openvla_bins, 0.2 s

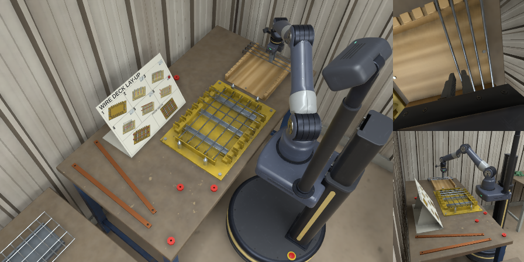R 416 -400 1889, 0 58 81, 60 -65 47, 16. Base. Camera 2220, 0 -58 -81

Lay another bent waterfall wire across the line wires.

127 135 137 128 128 128 37 128 128 128
